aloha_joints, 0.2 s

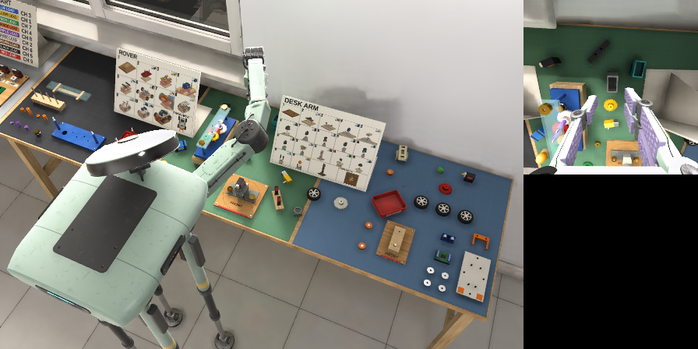R joints 36 111 -95 64 -69 95 25, 850 -31 181, -1 0 -100, 4 -100 0, 44. Torso joints 591. Base. Camera -420 -670 1669, 51 26 -82, 41 -91 -3
[0.625, 1.933, -1.659, 1.111, -1.201, 1.660, 0.441, 0.37, 0.591, 0.000, 0.000, 0.000]

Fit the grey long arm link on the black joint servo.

[0.639, 1.884, -1.692, 1.150, -1.235, 1.595, 0.482, 0.37, 0.591, 0.000, 0.000, 0.000]
